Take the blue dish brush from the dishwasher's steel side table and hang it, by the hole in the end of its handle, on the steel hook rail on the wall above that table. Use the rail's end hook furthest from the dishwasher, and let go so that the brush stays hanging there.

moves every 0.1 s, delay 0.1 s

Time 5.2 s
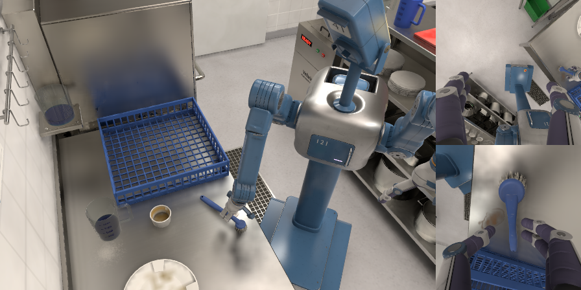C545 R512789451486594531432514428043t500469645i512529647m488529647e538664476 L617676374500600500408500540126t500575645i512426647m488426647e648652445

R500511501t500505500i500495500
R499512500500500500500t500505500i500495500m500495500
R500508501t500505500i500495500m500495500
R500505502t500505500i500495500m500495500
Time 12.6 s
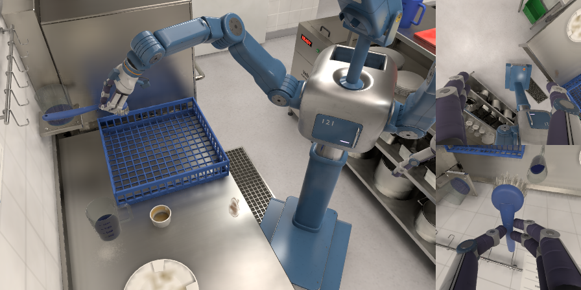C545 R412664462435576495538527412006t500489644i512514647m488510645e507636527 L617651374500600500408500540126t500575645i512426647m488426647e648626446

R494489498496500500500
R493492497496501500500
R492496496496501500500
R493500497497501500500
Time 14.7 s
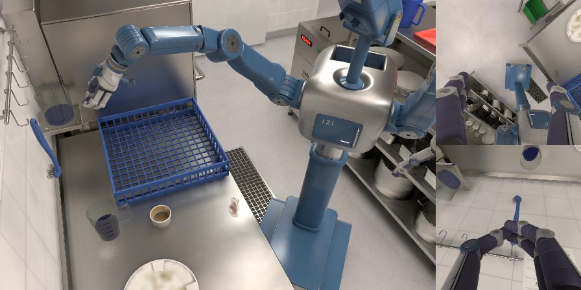C545 R403660455435575489537519409000t500497641i512502641m488503642e504641513 L617651374500600500408500540126t500575645i512426647m488426647e648626446

Rt500495505i500505505m500503504
R505504507501501501500t500497504i500503504m500502503
Rt500500502i500499502m500499502
Rt500507497i500495498m500495498
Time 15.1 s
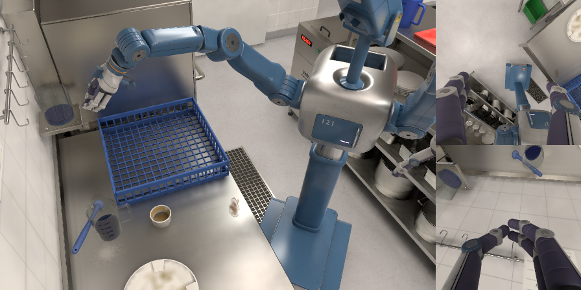C545 R403661455434574491536521409000t500493645i512507646m488506646e505640514 L617651374500600500408500540126t500575645i512426647m488426647e648626446

Rt500517491i500487494m500487494
Rt500522487i500483491m500482491
Rt500518490i500486493m500485493
Rt500510495i500492497m500491496
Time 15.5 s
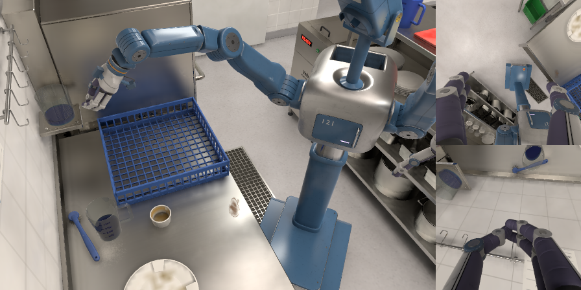C545 R403661455434574491536521409000t500499643i512503645m488502645e505640514 L617651374500600500408500540126t500575645i512426647m488426647e648626446

Rt500503499i500498500m500497499
Rt500498500i500502500m500501500
Rt500498500i500501500m500501500
hold
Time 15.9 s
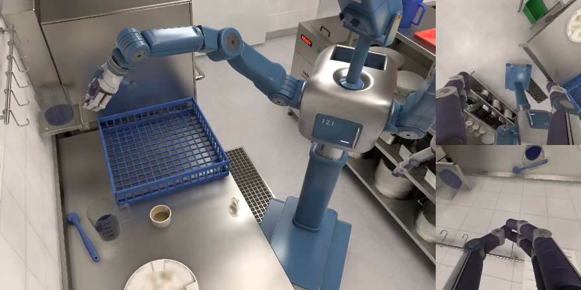C545 R403661455434574491536521409000t500496644i512504646m488504646e505640514 L617651374500600500408500540126t500575645i512426647m488426647e648626446

Rt500501500i500499500m500499500
hold
hold
hold
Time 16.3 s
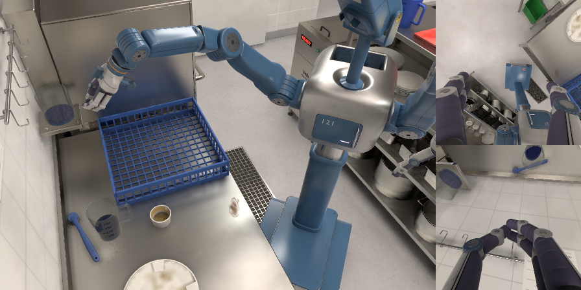C545 R403661455434574491536521409000t500496645i512505646m488504646e505640514 L617651374500600500408500540126t500575645i512426647m488426647e648626446

Rt500501499
hold
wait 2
R505503506 L502504505
R505507506e496518473 L502507505e488525472
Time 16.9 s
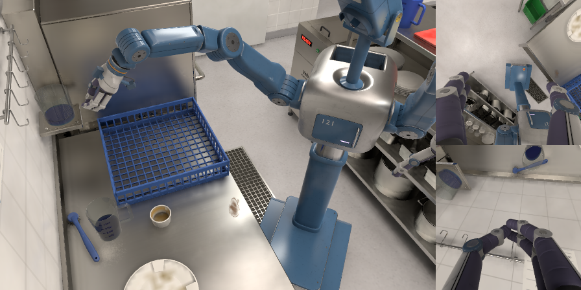C545 R403661455434574491536521409000t500496644i512504646m488504646e505640514 L617651374500600500408500540126t500575645i512426647m488426647e648626446

R505510506e496523472 L502510505e487530471
R504514506e496528471 L502514505e487535471
R504518506i500499500e496531471 L502518505e487538471
R504521506e496533473 L502522505e488539473
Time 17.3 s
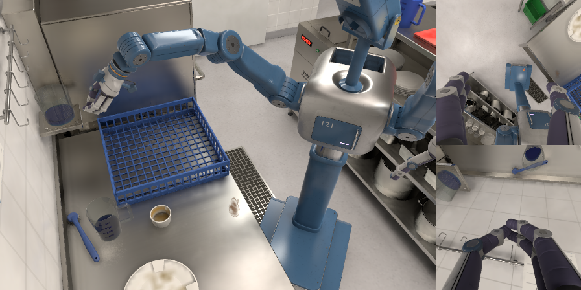C545 R403665455434574491536521409000t500496644i512504646m488504646e505643514 L617654374500600500408500540126t500575645i512426647m488426647e648629447

R505524506e496533475 L503525505e489538475
R505526506e496532476 L503526505e489537476
R505524506i500499499e495532475 L502524505e489538475
R504521506e496532473 L502520504e488538473
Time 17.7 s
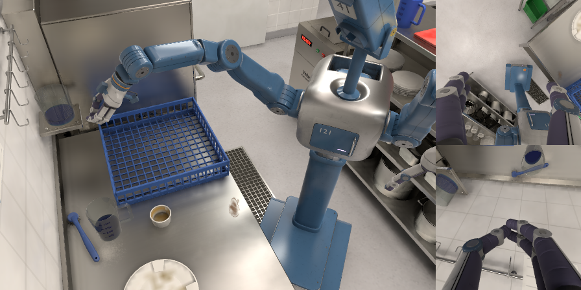C545 R403675455434574491536521409000t500496644i512504646m488504646e504652515 L617665374500600500408500540126t500575645i512426647m488426647e649637448

R504519506e496532472 L502518504e487539472
R504519505i500499500e496532472 L502519504e488539472
R504521505t500502500m500498499e496532473 L502521504e488538474
R504520505e496531473 L502520504e488538473
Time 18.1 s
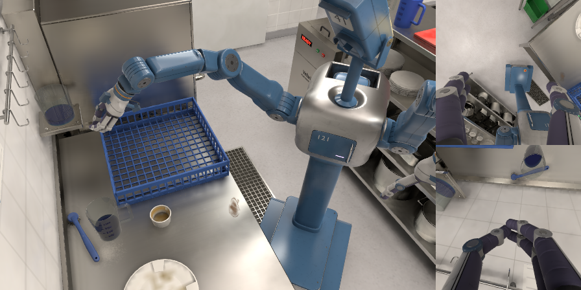C545 R403683455434574491536521409000t500496644i512504646m488504646e504660515 L617673374500600500408500540126t500575645i512426647m488426647e649646448

R504520506e496532473 L502520504e488538473
R504519506t500501499e496532473 L502519504e488538473
R504520505m500499500e496532473 L502520504e488538473
R504520505e496532474 L502520504e488538474
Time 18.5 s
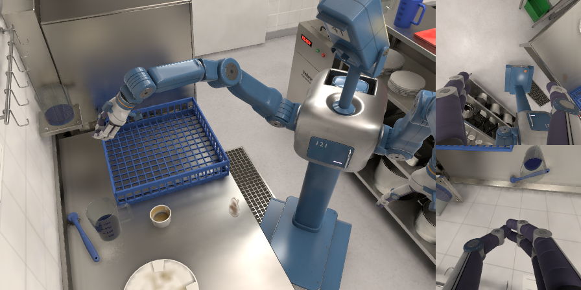C545 R403691455434574491536521409000t500496645i512504646m488504646e504669515 L617681374500600500408500540126t500575645i512426647m488426647e649654447

R504520505t500502499m500499499e496532474 L502520504e488538474
R504520505e496532474 L502520504e488538474
R504520505e496531474 L501520504e488538474
R504520505e496531475 L501520504e488537475
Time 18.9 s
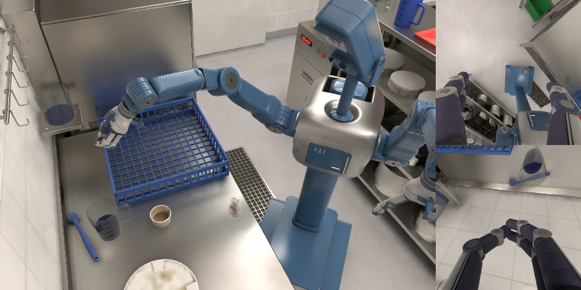C545 R403700455434574491536521409000t500496644i512504646m488504646e504677515 L617690374500600500408500540126t500575645i512426647m488426647e649662447

R504519505e496531474 L502519504e488537474
R504518505e496531474 L502518504e489537474
R504519505e496531475 L502519504e489537475
R504520505m500498500e496531476 L502520504e489537475
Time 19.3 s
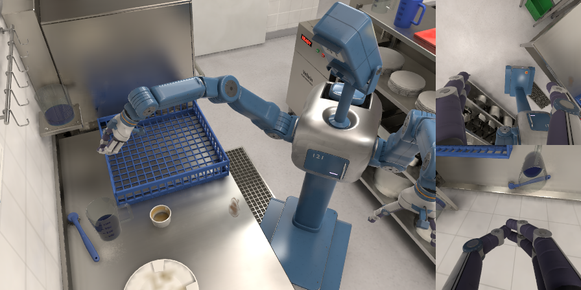C545 R403708455434574491536521409000t500496644i512504646m488504646e504685514 L617698374500600500408500540126t500575645i512426647m488426647e649671447

R504520505e496531475 L502520504e489537475
R504520505e496531476 L502520504e489536476
R504520505e496531476 L502520504e489537476
R503520505e496531476 L502520504e489537476
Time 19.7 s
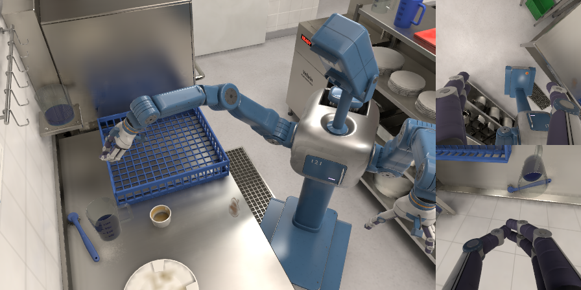C545 R403716455434574491536521409000t500496644i512504646m488504646e504694514 L617706374500600500408500540126t500575645i512426647m488426647e649679447

R503520505e496531476 L502520504e489536476
R504519505e496531476 L501519504e489537476
R504520504e496531476 L501519504e489537476
R504520504e496531477 L502520504e489536477
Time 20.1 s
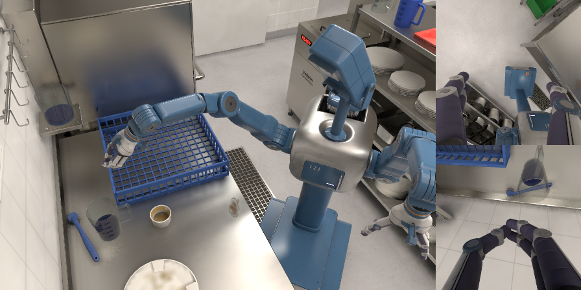C545 R403724455434574491536521409000t500496644i512504646m488504647e504702514 L617715374500600500408500540126t500575645i512426647m488426647e649688447

R504520504e496531477 L502520503e490536477
R503519505e496530477 L502520503e490536477
R503519505e496530477 L502519504e489536477
R504519504e496531477 L502518504e489536477
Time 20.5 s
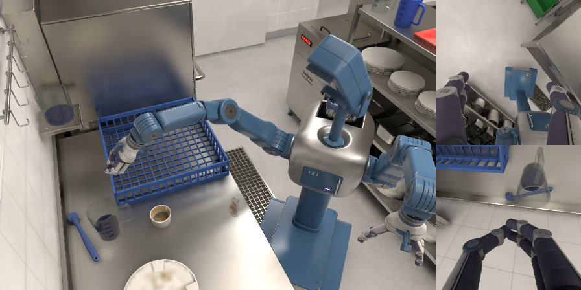C545 R403733455434574491536521409000t500496644i512504646m488504647e504711514 L617723374500600500408500540126t500575645i512426647m488426647e648696446

R504517504e497531475 L501517504e489538475
R503513504e497532473 L501514504e487540473
R504510504e496526475 L502510504e488533474
R504506504500500500500e497518478 L502506504e490524477
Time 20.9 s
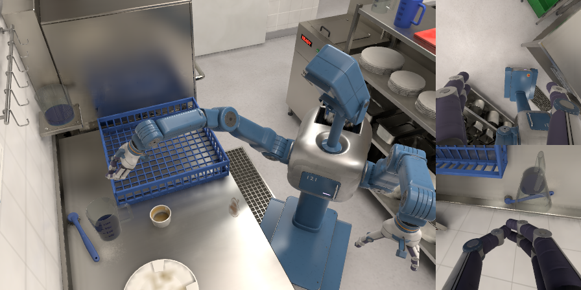C545 R403740455434574491536521409000t500496644i512504646m488504647e504719512 L617730374500600500408500540126t500575645i512426647m488426647e648705445

Re496513479 Le490518478
hold
hold
hold
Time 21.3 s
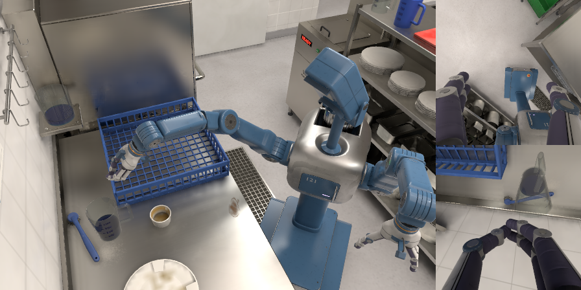C545 R403741455434574490536521409000t500496644i512504646m488504647e504721512 L617731374500600500408500540126t500575645i512426647m488426647e648707445

R503502502497503501500
R503502499493507501500 L502502504
R502503493486514501500
R500505486479521502500
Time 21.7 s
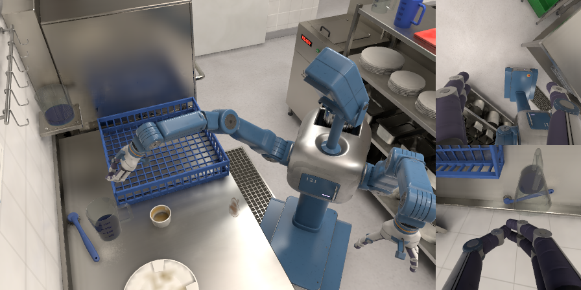C545 R403741454433573490532516407000t500496644i512504646m488504647e505721512 L617731374500600500408500540126t500575645i512426647m488426647e648707445

R500507482474526502500
R500507480470527501500
R500508479468527501500
R501509479466527501500
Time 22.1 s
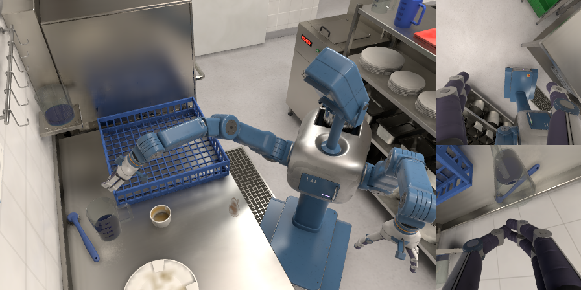C545 R401743445428568489497480402000t500496644i512504646m488504647e505722506 L617731374500600500408500540126t500575645i512426647m488426647e648707445

R501510480466527500500
R502511480466525499500m500499499
R503512480466524499500
R503513481465524498500
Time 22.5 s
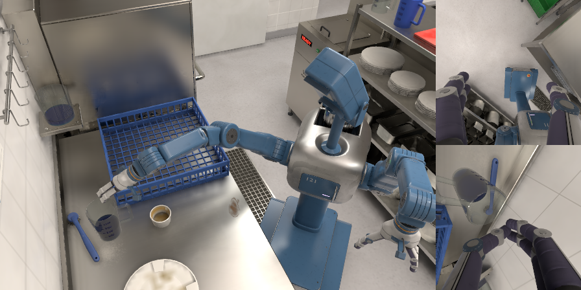C545 R400746434423563485462437432000t500496644i512504646m488504646e505726499 L617731374500600500408500540126t500575645i512426647m488426647e648707445

R503514482464523498500
R503515482463522497500
R504516483464521496500
R504517484464520495500
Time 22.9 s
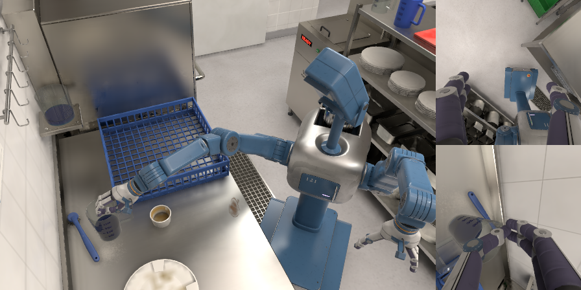C545 R399752423420557481444418490000t500496644i512504646m488504646e505730493 L617731374500600500408500540126t500575645i512426647m488426647e648707445

R505518484465519495500
R505519485464519494500
R504522486464518493500
R504523487465517493500
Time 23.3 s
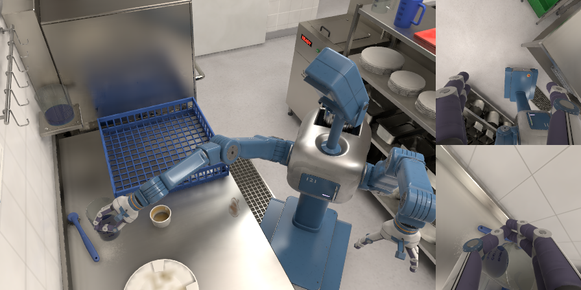C545 R399759412419553475442434548000t500496644i512504646m488504646e505735488 L617731374500600500408500540126t500575645i512426647m488426647e648707445

R504525489465516492500
R503528490466515492500
R502532493469513493500
R500534496474510494500
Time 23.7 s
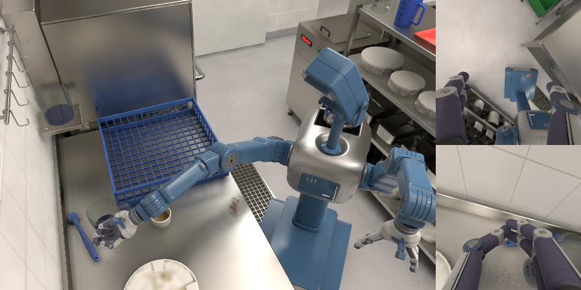C545 R398770404418549468453477585000t500496644i512504646m488504646e504741483 L617731374500600500408500540126t500575645i512426647m488426647e648707445

R497536502485505497500
R496535507496500502500
R496530512504496505500
R498524515508494506500
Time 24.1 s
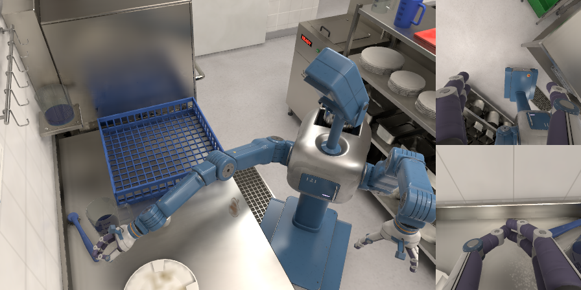C545 R394785400418544464460500591000t500496644i512504646m488504646e502750481 L617731374500600500408500540126t500575645i512426647m488426647e648707445

R500515515508495506500
R502511514507497505500
R505506512504498503500
R507503510502499501500
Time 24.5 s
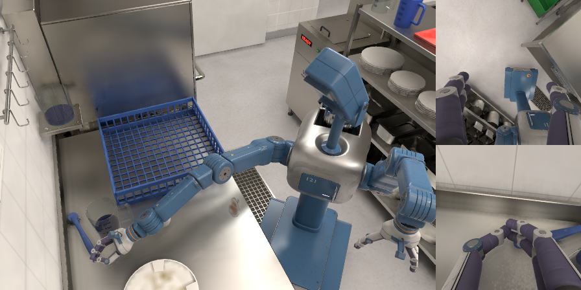C545 R390793403417542463454486587000t500496644i512504646m488504646e499754482 L617731374500600500408500540126t500575645i512426647m488426647e648707445

R508500509
hold
R510499508500500501500
hold
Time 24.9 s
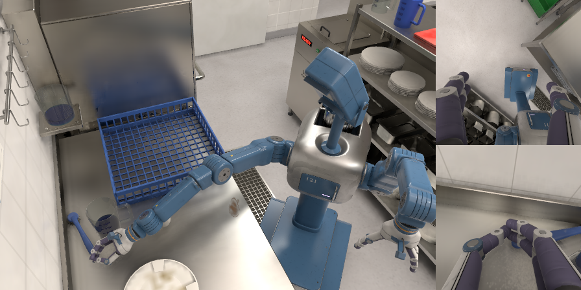C545 R389794403417542463453484587000t500496644i512504646m488504646e499755482 L617731374500600500408500540126t500575645i512426647m488426647e648707445

R509500509
hold
hold
R508500510
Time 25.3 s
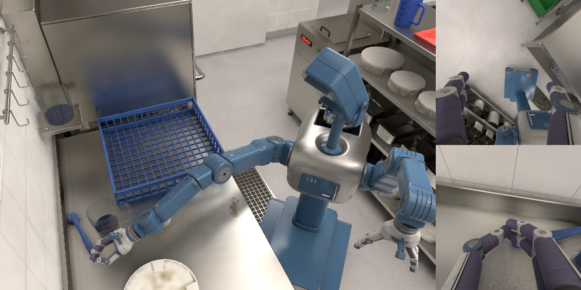C545 R390794403417542463453484587000t500496644i512504646m488504646e499755482 L617731374500600500408500540126t500575645i512426647m488426647e648707445

R507500511
R507501512
R507502512
R506502512
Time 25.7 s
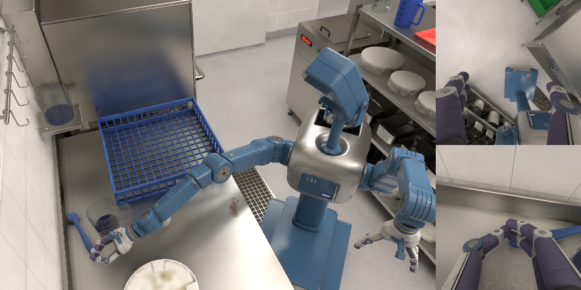C545 R389795404417542462453484587000t500496644i512504646m488504646e499754483 L617731374500600500408500540126t500575645i512426647m488426647e648707445

R506503512
R507503512
R507503511
R508503510
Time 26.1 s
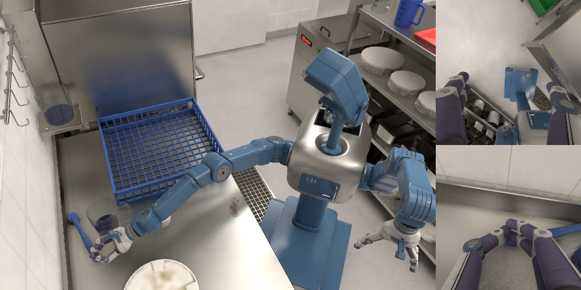C545 R388796406417542463453484587000t500496644i512504646m488504646e498754483 L617731374500600500408500540126t500575645i512426647m488426647e648707445

R509504509
R509503509
R509503508
hold
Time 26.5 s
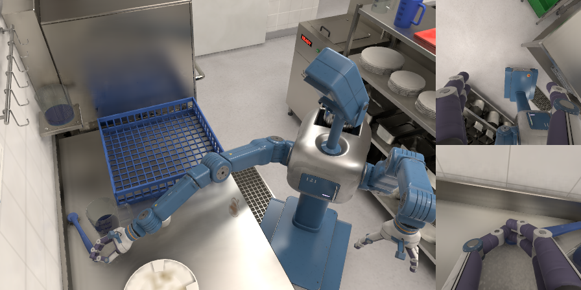C545 R388797406417542462453484587000t500496644i512504646m488504646e498755484 L617731374500600500408500540126t500575645i512426647m488426647e648707445

hold
Rt500502500m500498500
hold
Rm500498499
